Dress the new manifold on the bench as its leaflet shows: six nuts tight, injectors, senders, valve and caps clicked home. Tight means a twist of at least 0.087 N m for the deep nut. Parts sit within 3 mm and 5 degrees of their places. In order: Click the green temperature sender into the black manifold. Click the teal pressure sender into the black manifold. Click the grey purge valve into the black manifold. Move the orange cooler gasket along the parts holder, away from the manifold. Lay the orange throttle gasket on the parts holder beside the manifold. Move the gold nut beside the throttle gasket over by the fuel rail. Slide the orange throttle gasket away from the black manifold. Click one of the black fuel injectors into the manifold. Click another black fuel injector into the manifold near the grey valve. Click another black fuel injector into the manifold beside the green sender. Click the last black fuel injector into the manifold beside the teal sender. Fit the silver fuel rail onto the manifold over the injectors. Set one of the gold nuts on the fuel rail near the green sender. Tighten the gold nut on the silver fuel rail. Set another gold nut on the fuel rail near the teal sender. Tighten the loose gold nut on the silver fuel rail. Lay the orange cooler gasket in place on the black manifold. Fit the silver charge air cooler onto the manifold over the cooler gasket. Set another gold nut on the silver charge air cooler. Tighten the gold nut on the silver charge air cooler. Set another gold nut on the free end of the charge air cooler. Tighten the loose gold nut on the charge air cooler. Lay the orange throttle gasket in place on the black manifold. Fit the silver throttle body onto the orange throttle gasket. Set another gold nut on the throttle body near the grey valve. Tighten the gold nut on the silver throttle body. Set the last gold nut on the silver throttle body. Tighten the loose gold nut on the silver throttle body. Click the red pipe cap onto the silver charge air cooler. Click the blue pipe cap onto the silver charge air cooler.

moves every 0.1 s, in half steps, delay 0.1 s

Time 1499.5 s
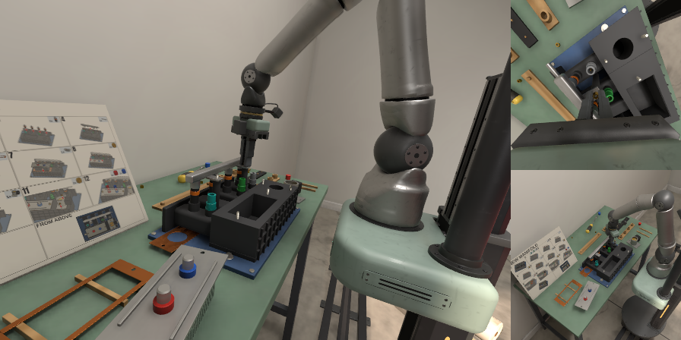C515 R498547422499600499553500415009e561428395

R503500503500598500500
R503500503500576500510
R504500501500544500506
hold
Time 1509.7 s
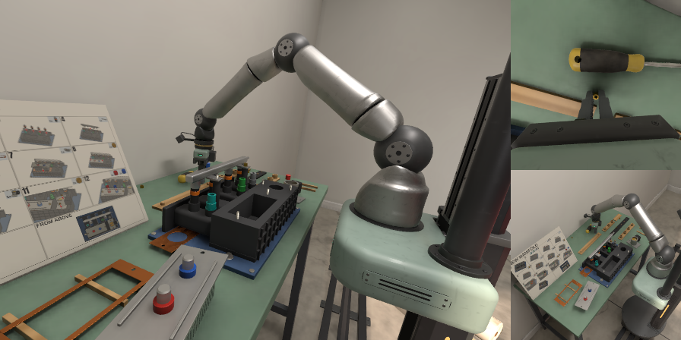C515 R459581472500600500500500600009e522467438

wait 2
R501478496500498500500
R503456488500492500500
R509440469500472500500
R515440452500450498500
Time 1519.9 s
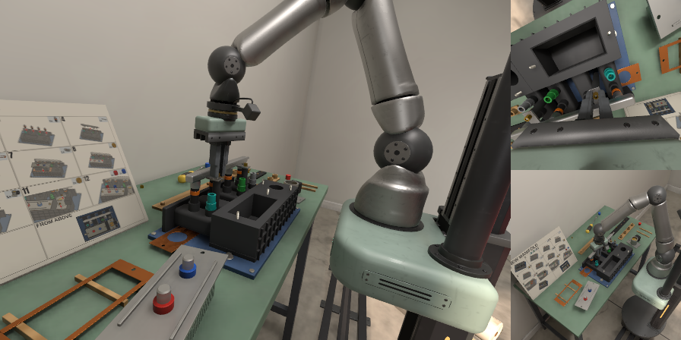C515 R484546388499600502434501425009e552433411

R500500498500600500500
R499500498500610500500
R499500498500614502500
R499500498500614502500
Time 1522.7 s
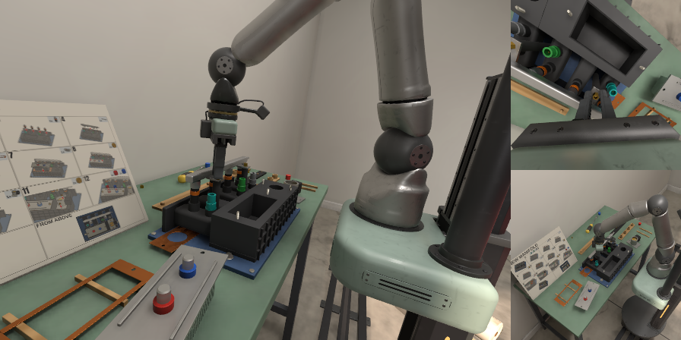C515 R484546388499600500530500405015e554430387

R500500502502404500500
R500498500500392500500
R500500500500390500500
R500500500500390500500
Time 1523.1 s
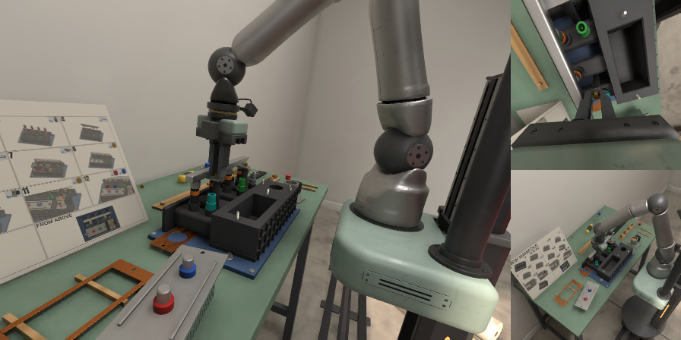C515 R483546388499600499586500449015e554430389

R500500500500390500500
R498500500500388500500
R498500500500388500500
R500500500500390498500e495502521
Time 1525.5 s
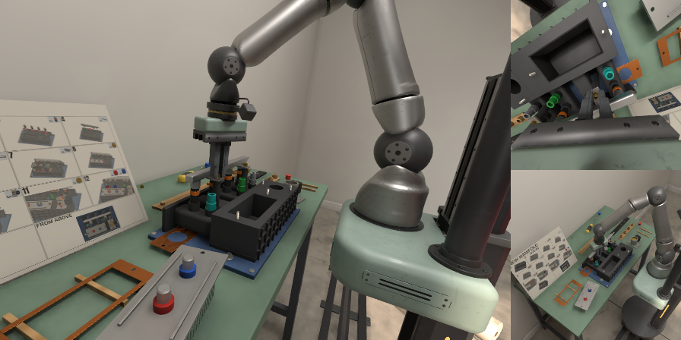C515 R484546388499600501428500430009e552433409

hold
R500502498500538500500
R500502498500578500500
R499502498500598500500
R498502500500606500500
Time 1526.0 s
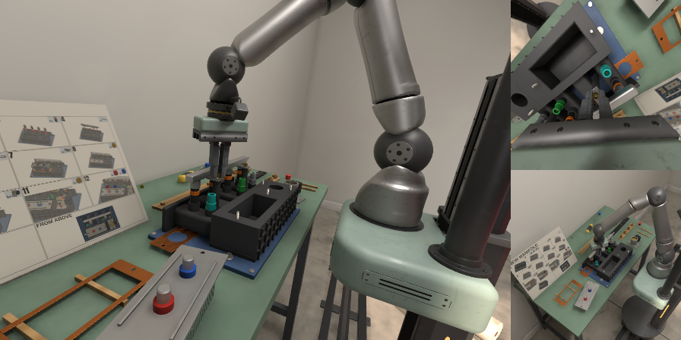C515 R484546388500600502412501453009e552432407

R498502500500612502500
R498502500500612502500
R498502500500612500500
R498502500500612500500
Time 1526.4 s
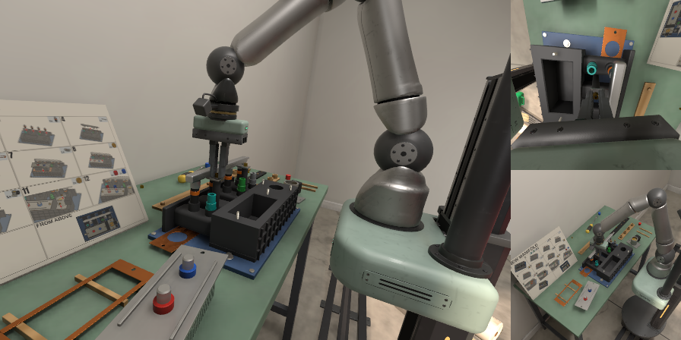C515 R484546388501600501405500532009e553431402

R498502500500612500500
R498502500500612502500
R498502500500612502500
R498502500500612500500
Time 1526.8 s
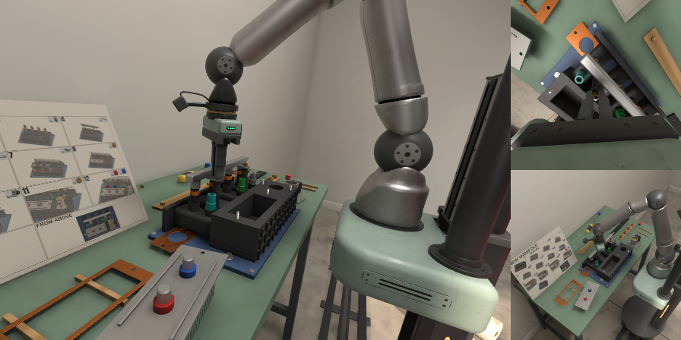C515 R484546388501600500461500592009e553431399

R498502500500612500500
R498502501500612500500
R498502501500612500500
R498502501500612500500
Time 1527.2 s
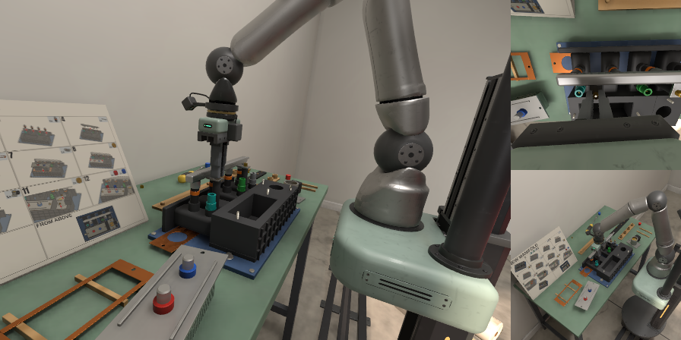C515 R484546388501600499543500590009e553431395

R498502501502612500500
R498502501502610500500
R498502501500610502500
R500502502500612502500
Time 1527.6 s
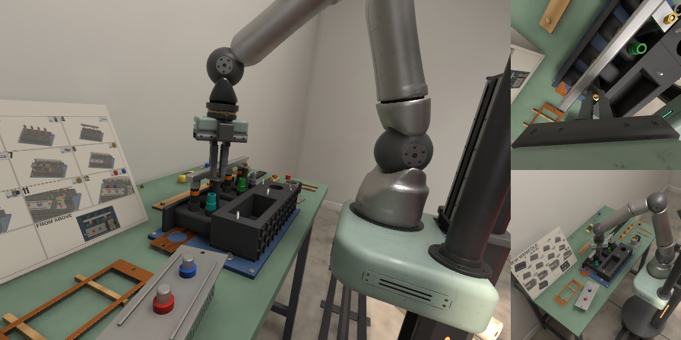C515 R484546388501600499596500528009e553431392

R500502502500612500500
R500502502500612500500
R500502502502612500500
R500502500500608500500
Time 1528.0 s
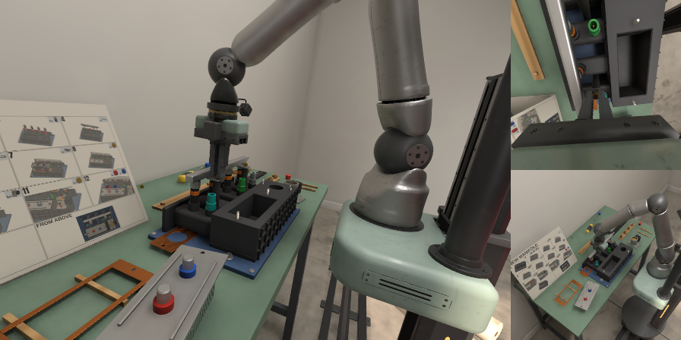C515 R484546388499600499585500447009e554430389

R500502500500594500500e501500496
R500502500500572500510
R500502500500540500506
R500500500500514500500
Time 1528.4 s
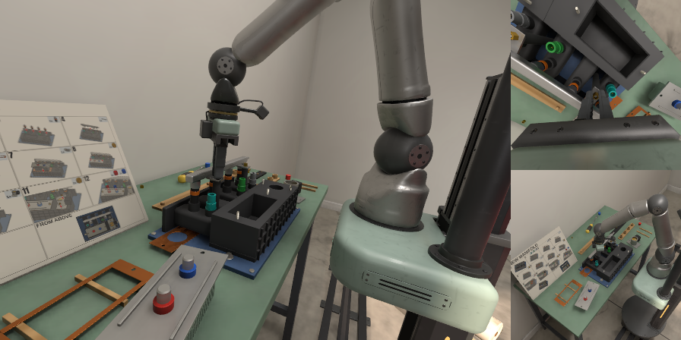C515 R484546388499600500530500405019e554430388

hold
R500500500500492500500
R500500500500462500500
R500500500500428500500
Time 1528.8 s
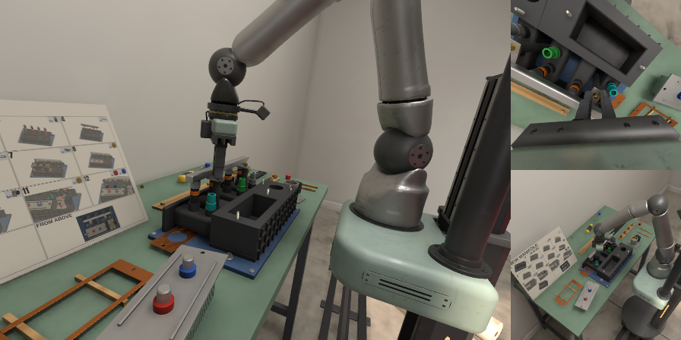C515 R484547388499600500526500404015e554430388

R500500500500404500500
R498500500500394500500
R498500500500390500500
R500500500500388500500
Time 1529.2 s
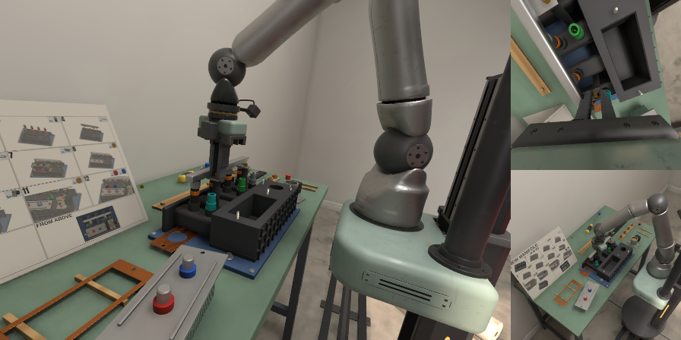C515 R483547388499600499580500440015e554430390

R500500500500388500500
R500500500500390500500
R500500500500390500500
R500500500500388500500
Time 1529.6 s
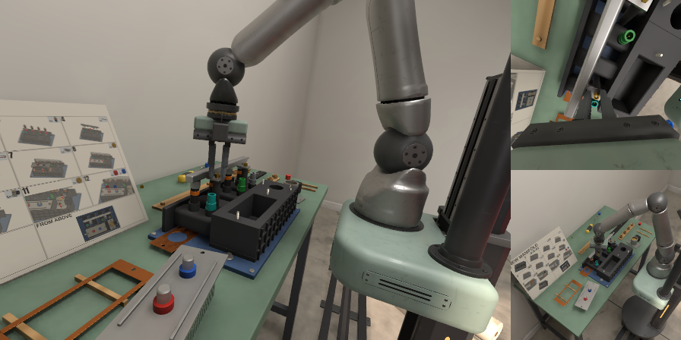C515 R483546388500600499598500520015e554430393

R500500500500388498500
R500502500500390498500
R498502500500390500500
R498500500500388500500
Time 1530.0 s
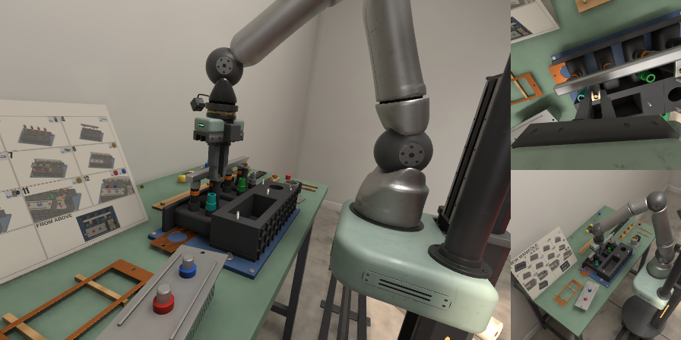C515 R483547388501600499550500586015e553431396

R500498498500388500500
R500500500500390500500
R500500500500390500500
R500500500500390500500
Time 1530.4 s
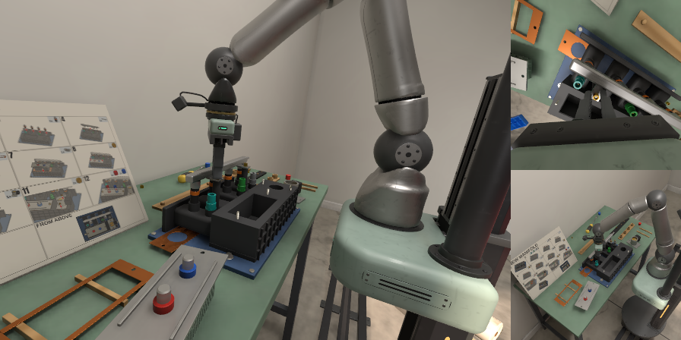C515 R483547388501600500469500595015e552431398

R502500500500388500500
R502500500500388500500
R500500500500390500500e498504524
R500500498500390500500
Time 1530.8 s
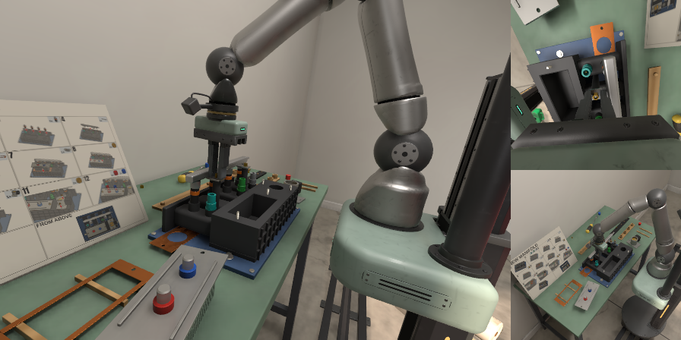C515 R483547388501600501408500540015e552431402

R500500500500390500500
R500500500500392500500
R502502500500406500500
R502502500500428500485
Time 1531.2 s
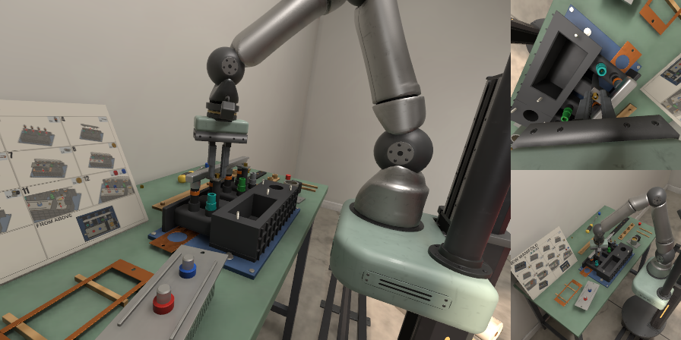C515 R483546387500600501409500459015e552432407

R500500500500460500500
R498500500500486500500
hold
hold
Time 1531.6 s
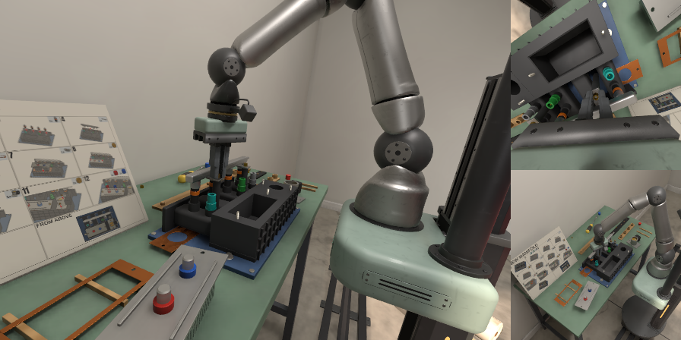C515 R484547388499600501428500430009e552433410

hold
R498500500500538500500
R498500500500578500500
R498500500500598500500
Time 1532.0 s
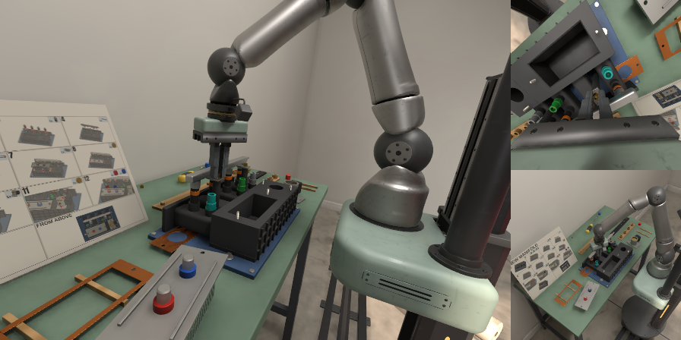C515 R484547388500600501417500445009e552433409

R498500500502608500500
R498500500502612500500
R498500500500612500500
R498500500500612502500
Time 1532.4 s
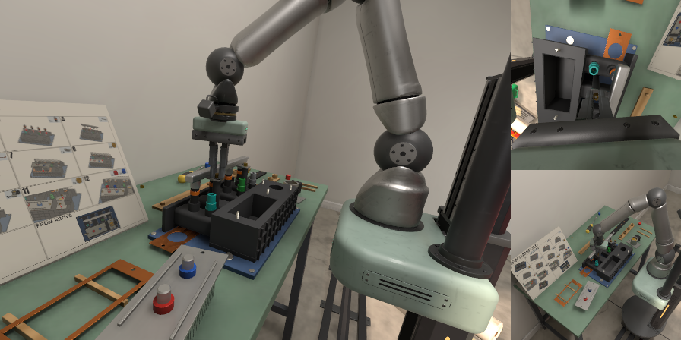C515 R484547387501600502403500523009e552432404

R498500500500612502500
R498500500500610500500
R498500500500610500500
R498500500500612500500
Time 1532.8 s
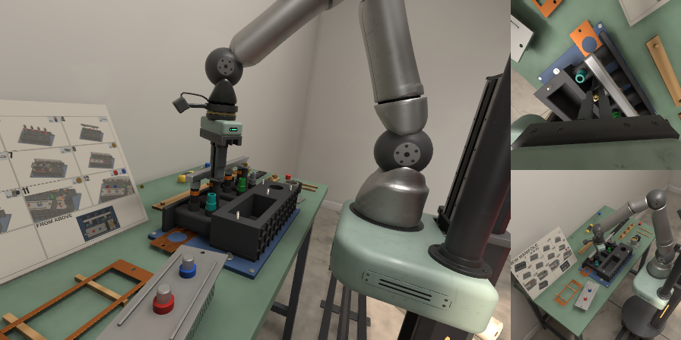C515 R483547388501600501452500588009e552431400

R498500500500612502500
R500500500500610502500
R500500500500610500500
R500500500500610500500
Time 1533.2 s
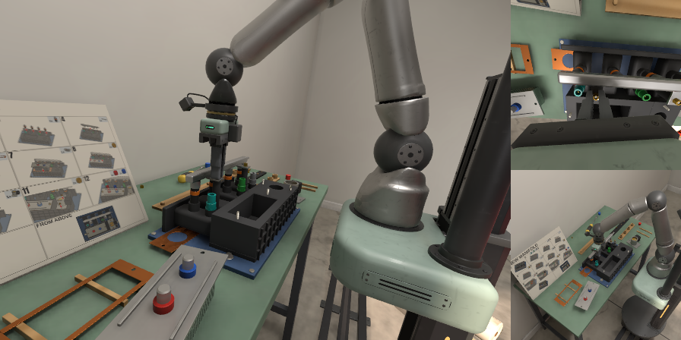C515 R483547388501600500533500594009e553431396

R500500500500612500500
R500500500500612500500
R500500500500610502500
R500500500500610502500
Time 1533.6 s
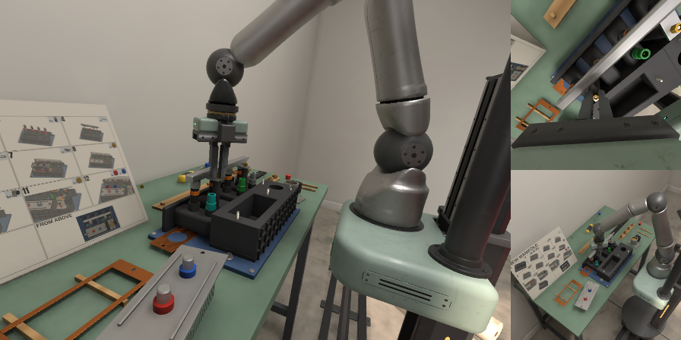C515 R484547388501600499593500537009e553431393

R500500500500610500500
R500500500500610500500
R500500500500612500500
R500500500500612500500
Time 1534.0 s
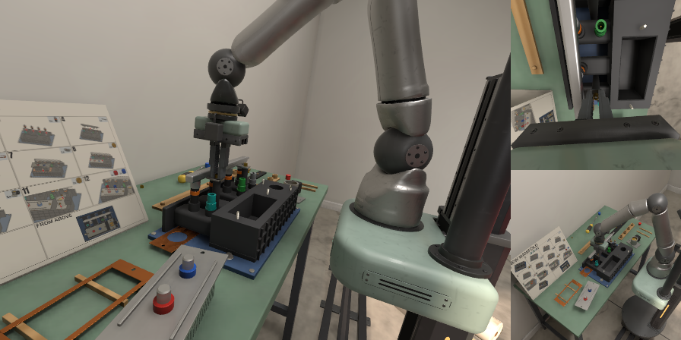C515 R484547388499600499590500456009e554430390

R500500500500608500500
R498500500500592500500
R498500500500572500510
R498500500502542500506
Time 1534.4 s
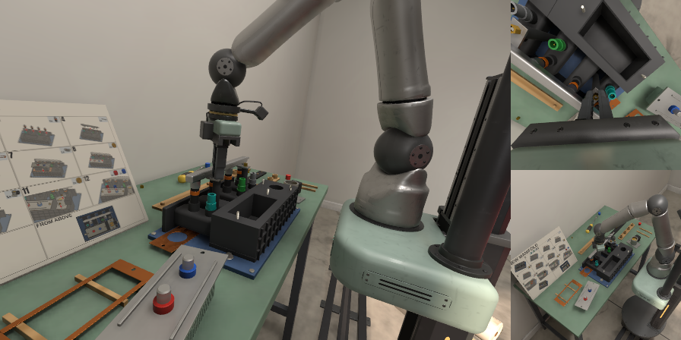C515 R484547388499600500536500407014e554430387

R500500500502508500500
R502500500500464500500
R502500500500428500500
R500500500500404500500
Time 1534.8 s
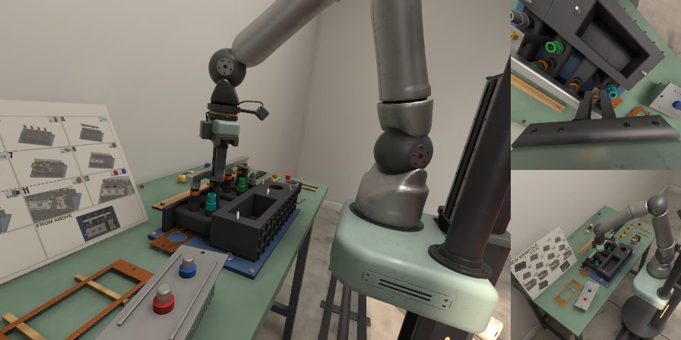C515 R484547388499600500543501410015e554430387

R498500500500392500500
R498500501500390498500
R500500500500390498500
R500500500500388500500
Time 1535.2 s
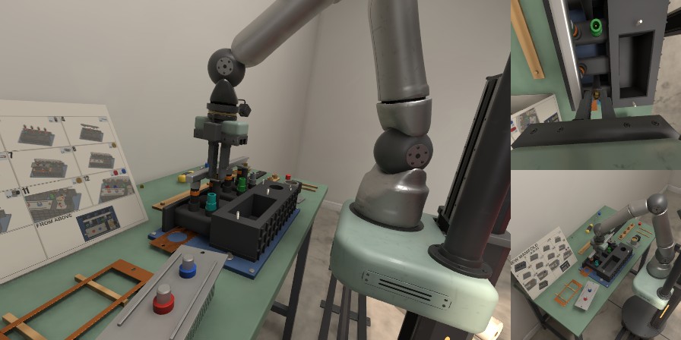C515 R483547388499600500595500468015e554430390

R500500500500388500500e497502522
R500500500500390500500
R500500500500390498500
R500500500500388498500
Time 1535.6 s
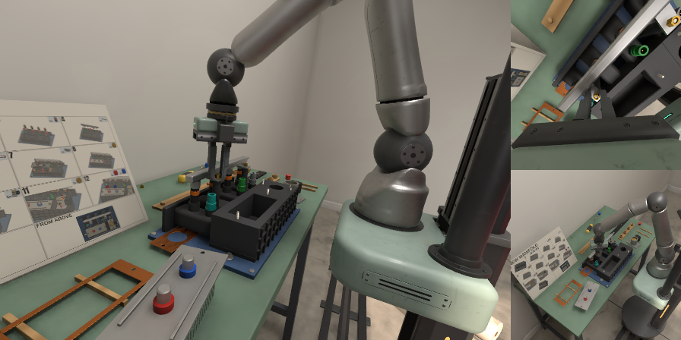C515 R483547388500600499587500549015e553431394

R498502500500388500500
R500500500500390500500
R500500498500390498500
R500500500500388498500
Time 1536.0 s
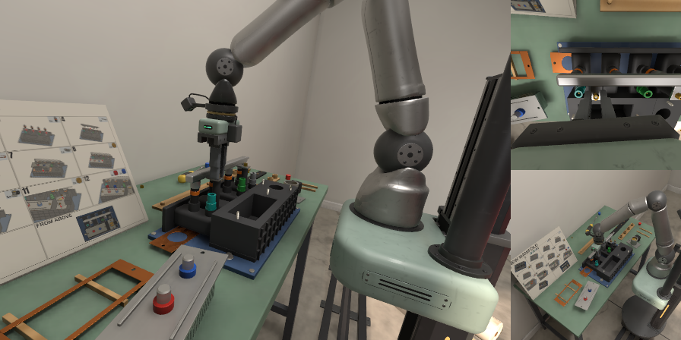C515 R483547388501600500521500598015e553431396

R500500500500390500500
R500500500500390500500
R500500498500388500500
R500500500500388500500
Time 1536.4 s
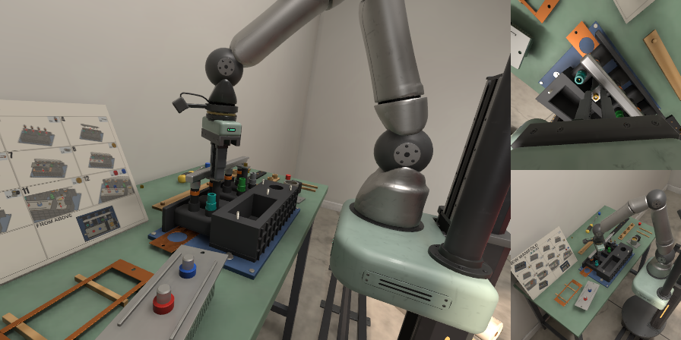C515 R483547388501600501441500581015e552431400

R502500500500390500500
R500500500500390498500
R500500500500390498500
R500500500500388500500
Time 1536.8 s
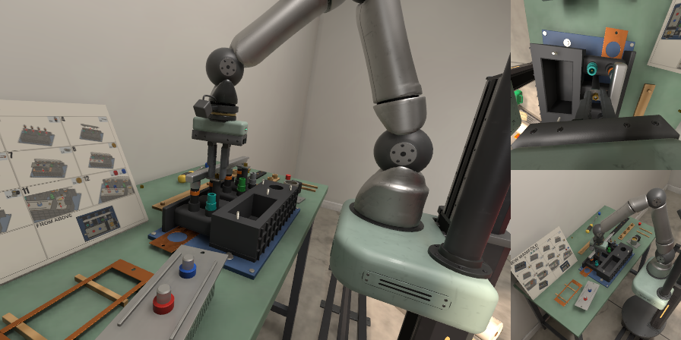C515 R483547387501600502400500510015e552432403

R502500500500392500500
R502500500500408500500
R500500500500428500485e498506524
R500500500500458500500
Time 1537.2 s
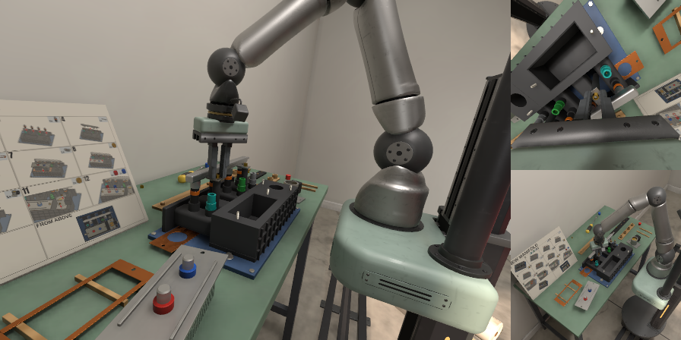C515 R484547388499600502420500439015e552432408

hold
hold
hold
hold
R498500500500536500500
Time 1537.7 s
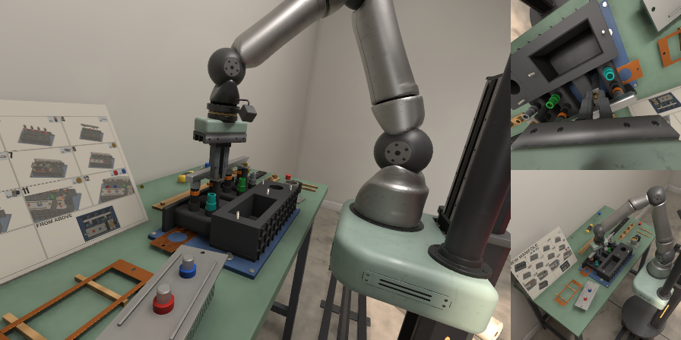C515 R484547388499600501428501430009e552433410

R498502500500574500500
R498502500500594500500
R498502500500602500500
R498502500500606500500
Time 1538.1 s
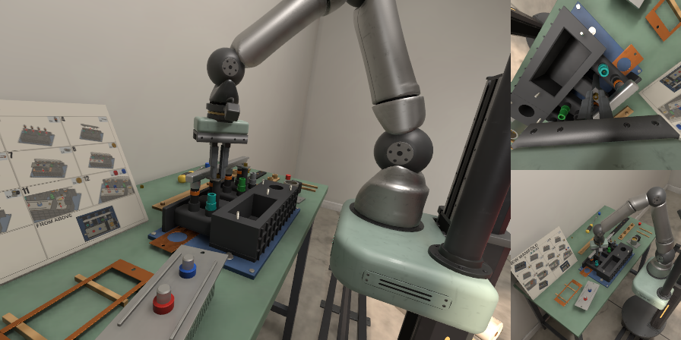C515 R484547388500600502405501469009e552432407

R498502500500608500500
R498502500500608502500
R498502500500608502500
R500502500500608500500
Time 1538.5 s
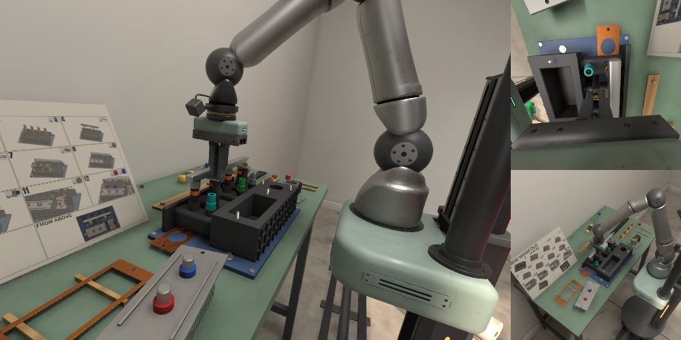C515 R484547388501600501412500547009e552432402

R500502500500608500500
R500502500500606500500
R500502500500606500500
R500502500500606500500
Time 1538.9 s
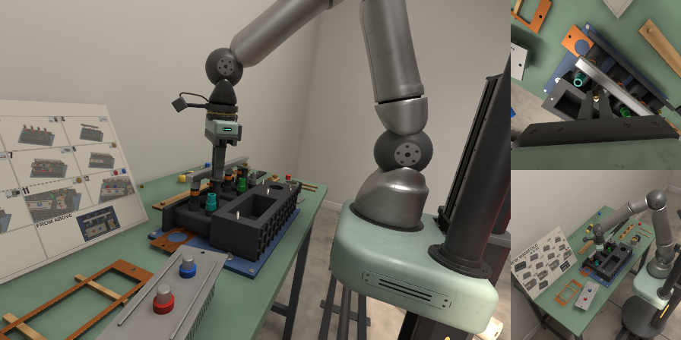C515 R483547388501600500473500596009e552431398

R500502500500606500500
R500502500500608500500
R500502500500608500500
R500502500500606500500
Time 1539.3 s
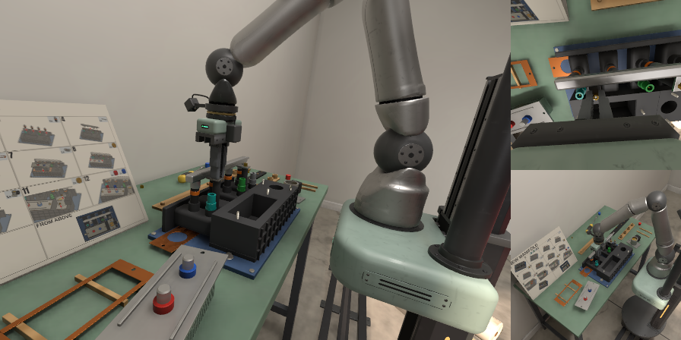C515 R483547388501600499552500585009e553431395

R500502500500606502500
R500502500500606502500
R500502500500604500500
R500502500500590500500
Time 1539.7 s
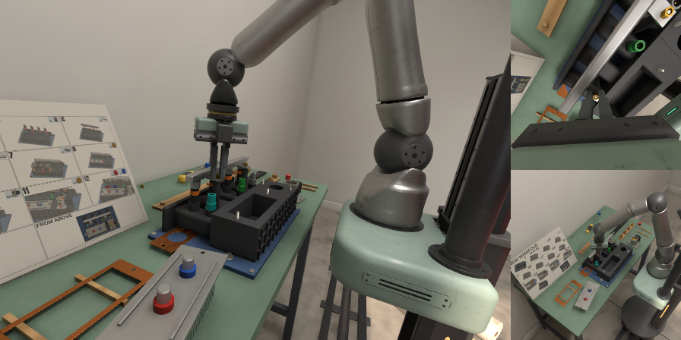C515 R484547388500600499598500522009e553431392

R500502500500572500500
R500502500500542500500
hold
hold
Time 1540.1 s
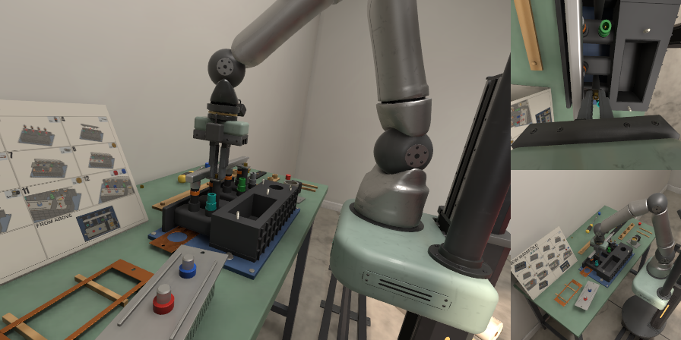C515 R484547388500600499596500471010e554431390

R500502500500502500510
R500502500500502500505
R500502500500500500500
hold
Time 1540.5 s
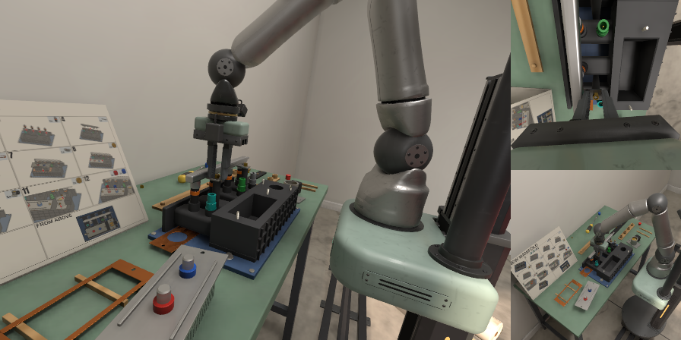C515 R484547388499600499595500469015e554431390

hold
hold
R496482499
R489464493
R466458471
